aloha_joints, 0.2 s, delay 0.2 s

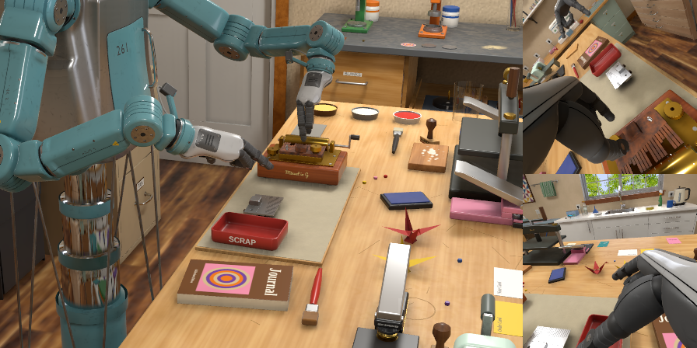R joints -2 33 11 120 64 -61 32, 439 -250 182, 15 74 -65, 99 -16 5, 72, tips 15 -12 123, 16 106 124, 6 44 75. L joints 50 28 -42 80 80 -83 -58, 488 140 121, -1 0 -100, 0 100 0, 20, tips 15 -23 124, 15 -71 125, 7 -43 74. Torso joints 425. Base. Camera 843 -1717 755, -22 90 -36, 97 25 2
[0.876, 0.492, -0.734, 1.391, 1.396, -1.449, -1.005, 0.20, 0.015, -0.023, 0.124, 0.015, -0.071, 0.125, 0.007, -0.043, 0.074, -0.040, 0.570, 0.196, 2.095, 1.115, -1.057, 0.564, 0.75, 0.015, -0.012, 0.123, 0.016, 0.106, 0.124, 0.006, 0.044, 0.075, 0.425, 0.000, 0.000, 0.000]

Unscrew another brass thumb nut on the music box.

[0.939, 0.433, -0.743, 1.241, 1.389, -1.450, -1.079, 0.20, 0.015, -0.023, 0.124, 0.015, -0.071, 0.125, 0.007, -0.043, 0.074, -0.040, 0.570, 0.196, 2.095, 1.117, -1.057, 0.563, 0.75, 0.015, -0.012, 0.123, 0.016, 0.106, 0.124, 0.006, 0.043, 0.075, 0.425, 0.000, 0.000, 0.000]
